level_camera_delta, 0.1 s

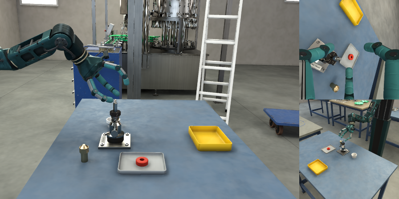R -104 225 846, 76 64 -13, 17 -39 -91, 72, tips 0 -44 152, 38 22 152, -38 22 152. Base. Camera 416, 1 28 96, 100 -3 0

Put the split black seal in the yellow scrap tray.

R501533497500501500501t500500500i500500499m500500500 B500500500
